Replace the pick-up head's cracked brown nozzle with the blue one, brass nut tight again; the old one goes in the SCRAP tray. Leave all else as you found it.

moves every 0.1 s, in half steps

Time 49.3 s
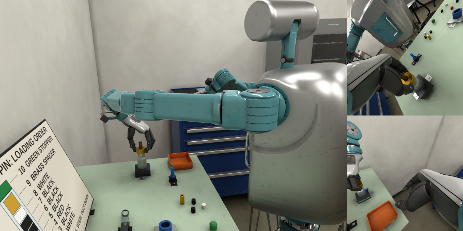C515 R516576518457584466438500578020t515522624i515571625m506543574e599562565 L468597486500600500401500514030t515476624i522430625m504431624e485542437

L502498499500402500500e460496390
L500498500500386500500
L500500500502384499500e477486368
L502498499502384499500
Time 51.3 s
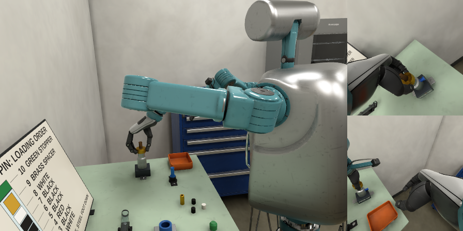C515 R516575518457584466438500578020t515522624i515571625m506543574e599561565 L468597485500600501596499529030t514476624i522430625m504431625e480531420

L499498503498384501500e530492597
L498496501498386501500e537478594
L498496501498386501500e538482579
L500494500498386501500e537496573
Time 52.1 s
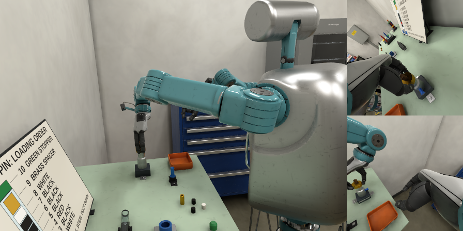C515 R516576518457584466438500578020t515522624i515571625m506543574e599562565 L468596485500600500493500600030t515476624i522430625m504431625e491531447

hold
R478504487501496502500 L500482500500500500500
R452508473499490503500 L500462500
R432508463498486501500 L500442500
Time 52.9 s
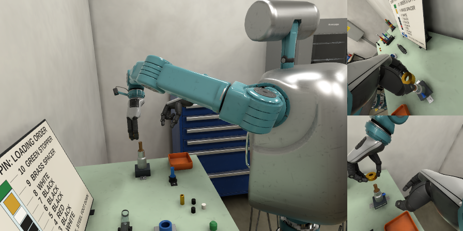C515 R495579505462582457426501567020t515522625i515571625m506543574e584562555 L463581484498600509492491599030t516476624i522430625m504431625e490521441

R415510452497484504500 L424500469537500506500
R420510453498484505500 L422506470539500507500
R427510459498484505500 L422506470539500507500
R443508468497488504500 L425506471537500506500
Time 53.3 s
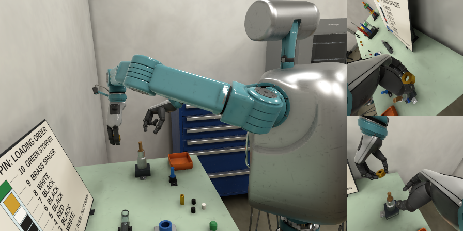C515 R476581494467581451417500556020t515522625i515571625m506543574e573561545 L444582478493592539493461592030t516475624i522430625m504431625e484519424

R460504478499492503500 L431506475533500508500
R478502489 L445504481528500506500
L461502486520500503500
R498500501498500501500 L479502490510500502500t501482495i498513497
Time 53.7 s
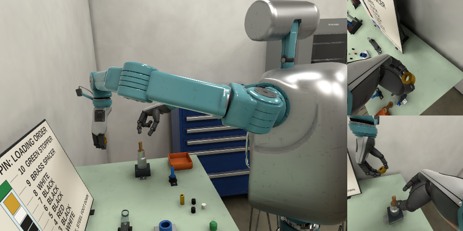C515 R472582492467580450416499554020t515522625i515571625m506543574e570560541 L434582474491583554495445583030t516475624i522430625m504431625e481522414

hold
L500500500501500502500
hold
hold
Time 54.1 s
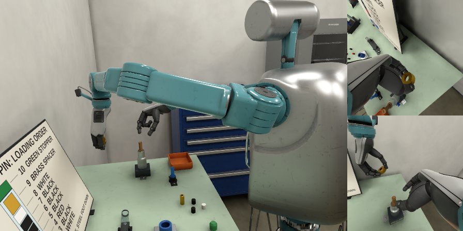C515 R472582492467580449416500554020t515522625i515571625m506543574e570561541 L433583474490583555496444583030t516475624i520429625m504431625e481523412

R495516491t500504500i500497500
R490530485t500506500i500495500
R487536480t500506500i500495500 Lt500482495m501505498
R487536480t500505500i500495500
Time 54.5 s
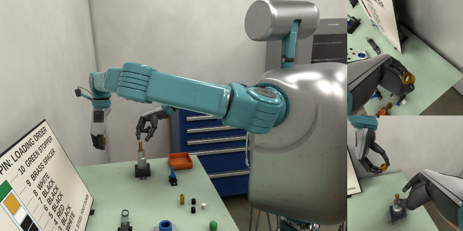C515 R470588489467580449416500554013t515527625i515567625m506543574e569563538 L433583474490583555496444583030t516475624i520429625m504431625e481523412

R488532481t500505500i500495500e489496488
R490526485t500504500i500495500e490484494
R494512492t499504500i500495500e495486498
Rt500505500i501495500
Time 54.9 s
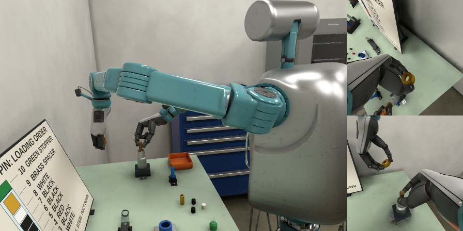C515 R468592486467580449416500554005t515532625i515561626m506543574e567561536 L433583474490583555496444583030t515475624i520429625m505431625e481523412

Rt500505500i501494500
Rt500505500i501494500
Rt500503499i500497499
Rt501507497i501493497m500500498
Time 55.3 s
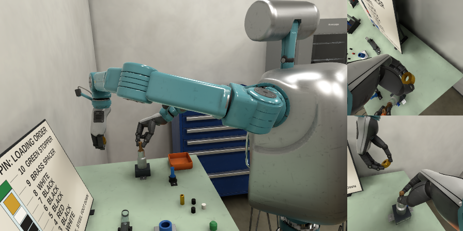C515 R469592486467580449416500554002t515534625i516559626m506543574e567561536 L434583474490583555496444583030t515475624i520429625m505431625e481523412

Rt501511496i501490496m500500497
Lt500482495i500513497
Rt501511497i502490497m500500497
Rm500500497
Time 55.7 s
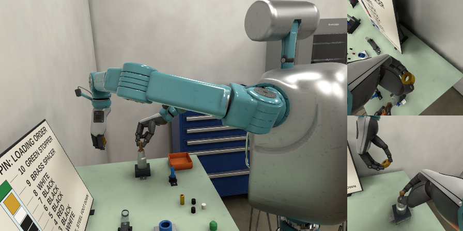C515 R468592486467580449416500554001t515535624i516558625m506544571e567561536 L433583474490583555496444583030t515475624i521429625m505431625e481523412

R500498500m500500497
R500478500m500500497e496478506
R505460502e496458513
R529464512500506500500i501489496m500500497
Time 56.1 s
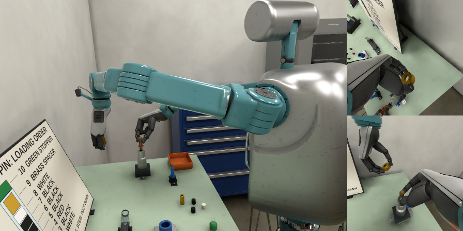C515 R469587487467580450416499555001t515535624i517559626m506544567e567557538 L433583474490583555496444583030t514475624i521429625m505431625e481523412

R557484523500512500500
R575514533500516500500m500500497
R584538536500518500500
R588550536499518498500
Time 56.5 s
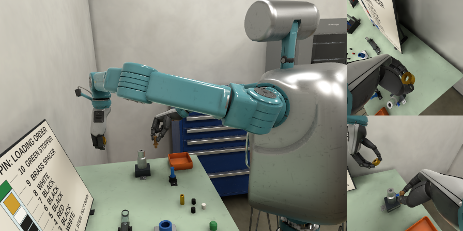C515 R485590494460580454423499564001t515535624i516558625m506544564e575559548 L433583474490583555496444583030t514475624i521429625m505431625e481523412

R588550536499518498500m500501498
R585550535502518499500
R580546533502516499500
R565538525499514498500
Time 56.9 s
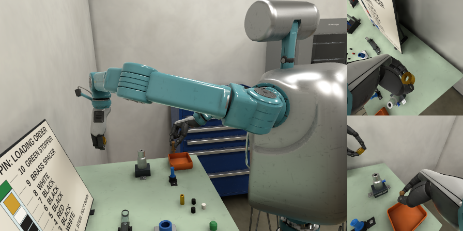C515 R502600501455580459432499573001t515535624i516558625m506545563e588567557 L433583474490583555496444583030t514475624i521429625m505431625e481523412

R545528517499510498500
R522516509
R508506503
hold
hold
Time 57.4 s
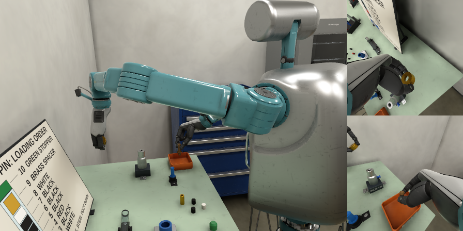C515 R506603503454580461434500575001t515535624i516558625m506545563e592570558 L433583474490583555496444583030t514475624i521429625m505431625e481523412

R500522500
R500542500
R500548500 Lt502483496m500506498
R498540501e504508498
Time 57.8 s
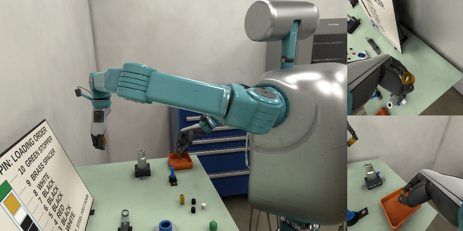C515 R507610503455580461434500575001t515535624i516558625m506545563e594573558 L433583474490583555496444583030t514475624i521429625m505431625e481523412

R499524503e498496501
R501508502e498494501
hold
hold
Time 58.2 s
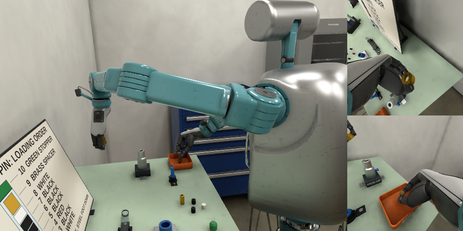C515 R507613503455580461434500575001t515535624i516558625m506545563e593572558 L433582474490583555496444583030t515475624i521429625m505431624e481523412

Rt500508498i501492498
R499500498500496500500t500503499i500497499
Rt500499500i500501500
Rt500499500i500501500
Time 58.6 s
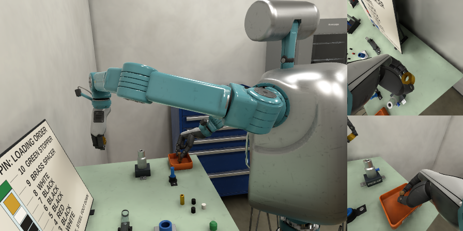C515 R506613503455580460433500574002t515534625i516559626m506545563e594572558 L433583474490583555496444583030t515475624i521429625m505431624e481523412

R500502500500498500500t500498500i500502500
R500502500500496500500t500498500i500502500
Rt500494500i499506500m500500502
R498496501t500490500i499511500
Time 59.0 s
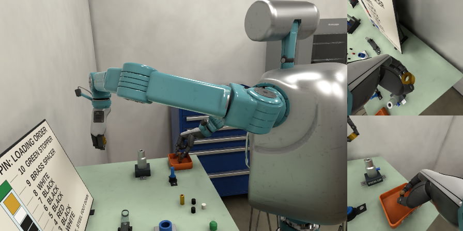C515 R507613503456580459432500573007t515531625i516562626m506545563e594572558 L433583474490583555496444583030t515475624i521429625m505431624e481523412

R500482500t500490500m500499507
R499464498500498500500m500499504
R498450483500496500500t500497500m500499507
R495444464502492499500m500500505
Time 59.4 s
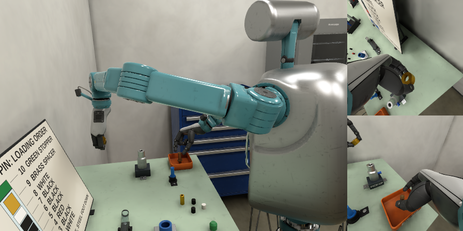C515 R506608503456580459431500573020t515522625i515571626m507544568e592569559 L434583474490583555496444583030t515475624i521429625m505431624e481523412

R490460436502486499500m500500505
R486484415504482498500
R485498409503480496500
R486502415503480496500
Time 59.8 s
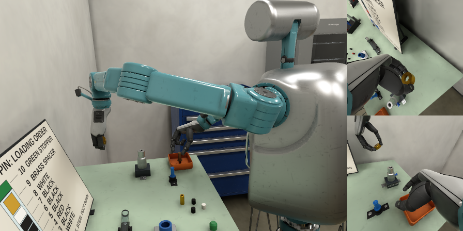C515 R504601488462581456424499565021t515521625i515572626m507543573e582566552 L433583474490583555496444583030t515475624i521429625m505431624e481523412

R489502434502486499500
R492500454500490500500
R496500475
R500500491500498500500
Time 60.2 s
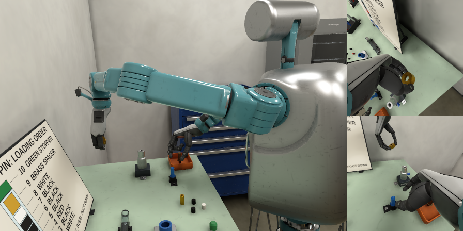C515 R502602475467582453418500557021t515521625i515572626m507543574e576566546 L433583474490583555496444583030t515475624i521429625m505431624e481523412

R499500498
hold
hold
hold
R496514493t500506500i500494500
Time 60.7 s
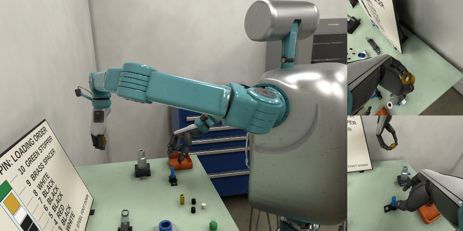C515 R502602475467582453418500557021t515522625i515572626m507543574e576566546 L433583474490583555496444583030t515475624i521429625m505431624e481523412

R490530485
R487538480t500506500i500493500
R486538482t500505500i500493500
R489532483t500505500i501493500
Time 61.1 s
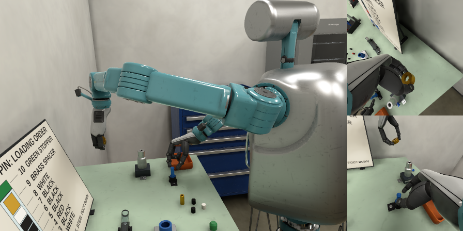C515 R500610471468582453418500557010t515529625i515563626m507543574e574570542 L433583474490583555496444583030t515475624i521429625m505431624e481523412

R491526487t500505500i501493500
R495514491t500505500i501493500
R498506496t500505500i501493500
Rt500501499i500497499
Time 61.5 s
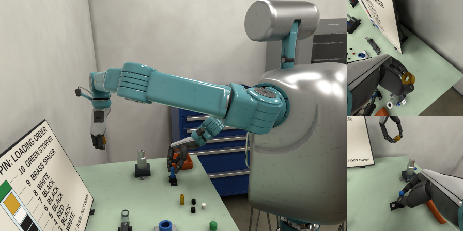C515 R499612469467582453418500557003t515533625i516558627m507544574e574572540 L433583474490583555496444583030t515475624i521429625m505431624e481523412

Rt500505498i501494497
Rt501509497i502491496m500500497
Rt501512497i502489496
Rm500500497
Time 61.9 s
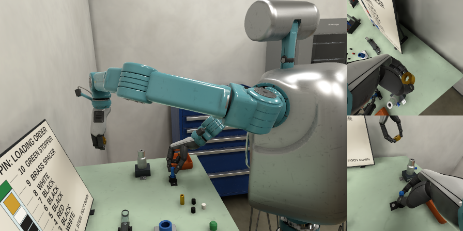C515 R499612469467582453418500557002t515533624i516557625m507544571e574572540 L433583474490583555496444583030t515475624i521429625m505431624e481523412

Rt501511497m500500497
Rm500500497
Rm500500497
R500496500
R500476500m500500497
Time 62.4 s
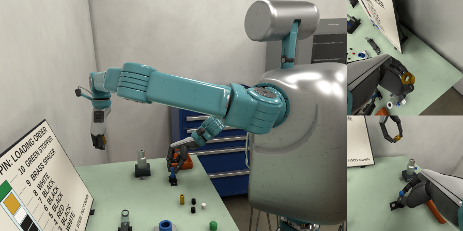C515 R499612469467582453418500557002t515534624i516557626m507544568e574572540 L433583474490583555496444583030t515475624i521429625m505431624e481523412

R498452501
R492428506
R481414512m500500497
R456422525500498500500
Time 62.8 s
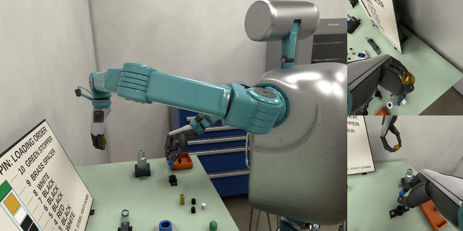C515 R497598470467582453418500557002t515534624i516557626m507544565e571564541 L434583474490583555496444583030t515475624i521429625m505431624e481523412

R432440539 Lt503483496
R416454547500496500500m500501499
R413460549
R416464550
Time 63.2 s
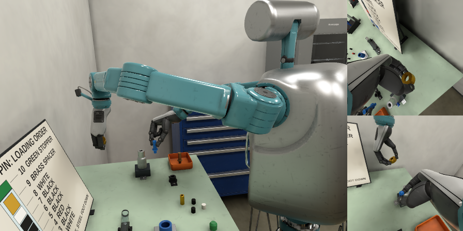C515 R481587479469582453416500555002t515534624i516557626m507545563e568555540 L433583474490583555496444583030t516475624i521429625m505431624e481523412

R424472545500498500500e483456484
R448492531e486468487
R472510516
R490516507
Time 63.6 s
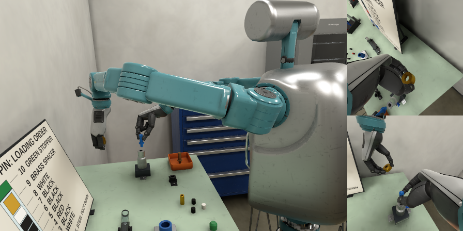C515 R469585486470582452416500554002t515534624i516557626m507545563e565549537 L433583474490583555496444583030t516475624i521429625m505431624e481523412

L500498500
hold
Lt500482496
hold
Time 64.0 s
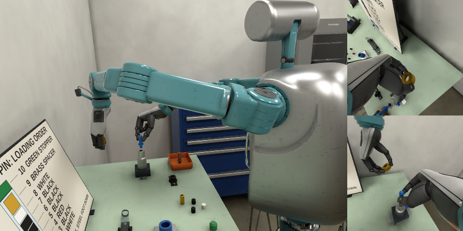C515 R469586486469582452416500554002t515534624i516557626m507545563e565550537 L433582474490583555496444583030t516475624i521429625m505431624e481523412

hold
R498502501498500501500
R497504504494500501500
R497508504491500500500
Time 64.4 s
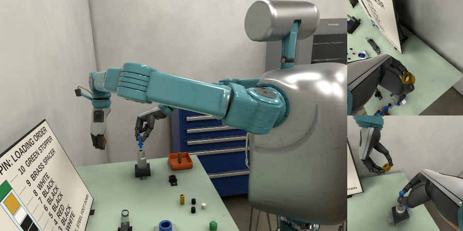C515 R468586486469581451416501554002t515534624i516557626m507545563e565551538 L433582474490583555496444583030t515475625i521429625m505431624e481523412

R499510503
R500510500
R500510500
R500510500
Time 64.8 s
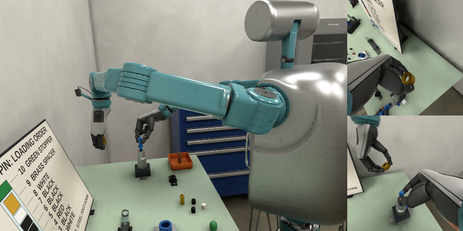C515 R468588487469580449416502554002t515534624i516557626m507545563e566552538 L433582474490583555496444583030t515475625i521429625m505431624e481523412

R500510500
R500510500
R500510500
R500510500
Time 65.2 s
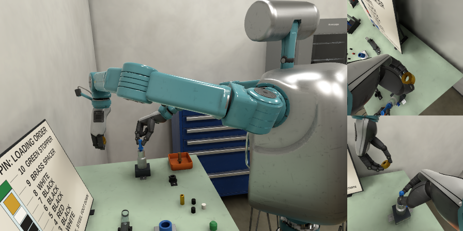C515 R468590487469580449416502554002t515534624i516557626m507545563e566554538 L433582474490583555496444583030t515475625i521429625m505431624e481523412

R500510500
R500510500
R502508499
hold
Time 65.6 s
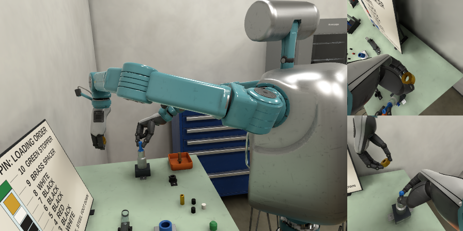C515 R468592487469580449416502554002t515534624i516557626m507545563e566555538 L433582474490583555496444583030t515475625i521429625m505431624e481523412

R500502500
hold
Rt501510497i501490497
Rt501505499i501495499
R500500500500498500500t500499500i501500500
R500502500500496500500i500501500
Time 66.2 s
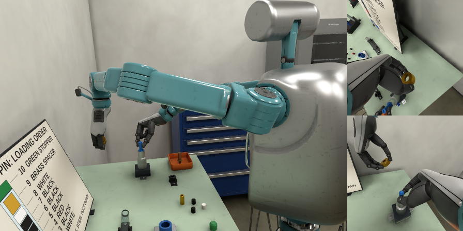C515 R468592487469580449416502554003t516533625i516558626m507545563e566555538 L433582474490583555496444583030t515475625i521429625m505431624e481523412

R498502501500496500500t500498500i500502500
Rt500498500i499502500
R500500500500498500500t500497500i499503500
R499498498500498500500t500492500i499510500m500500502 L514498506493500499500
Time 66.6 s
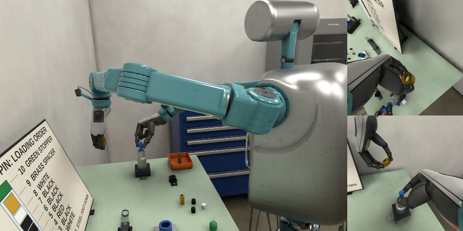C515 R468593487471580448414502552007t516530625i516560626m507545563e566555538 L433582474490583555496444583030t515475625i521429625m505431624e481523412

R500498500500498500500t500487500i500515500m500499507 L539496514482500496500
R503486505500498500500t500484500i500517500m500499505 L557496523472500494500
R509470513t500490500m499499507 L565496525468500494500
R523454524500502500500m499500506 L567496526466500495500
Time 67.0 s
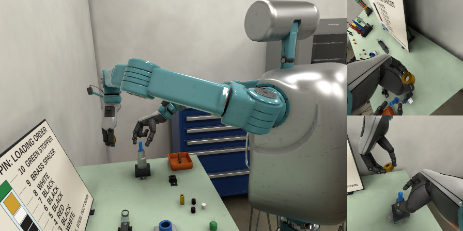C515 R469590488471580448414502551030t515516625i516577626m507544569e567553539 L444582478493591540494460591030t515475625i521430625m505431624e483521421

R543448536502506499500 L569496525466500495500
R564456546502512499500m500500503 L569496525468500494500
R579472549502516499500 L569496525468500494500
R587484552504520498500 L566498527468500494500
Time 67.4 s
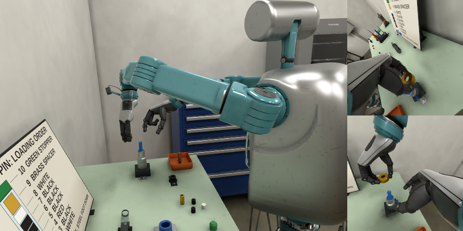C515 R481581497467581451418502558032t515514625i515579626m506544574e575548551 L459581482497599517493483598030t515475625i521430625m505431624e487521435

R589488551504520498500 L563502526468500494500e537512573
R591488550504520498500 L548512518475500495500e531514556
R591486550503520496500 L524522508
R585486548503520496500 L505522502
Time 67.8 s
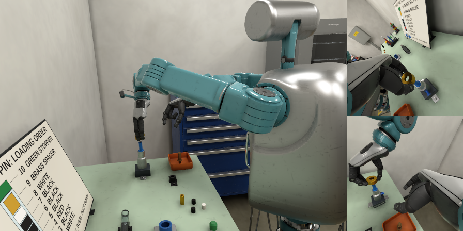C515 R500578508461582458428501569032t515514625i515579626m506543574e589547562 L469584486500600500493500600030t515475625i521430625m505431624e493524447

R582488546503518496500 L499512498
R570490540504516498500
R554494531504512498500 L500500500
R531496518501508497500
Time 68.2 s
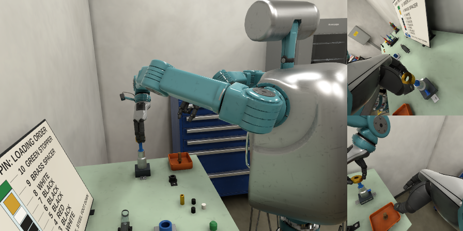C515 R514576517457583465437499577032t515514625i515579626m506543574e600545568 L469585486500600500493500600030t515475625i521430625m505431624e493525447

R513498507
hold
hold
L500500500
L500504500
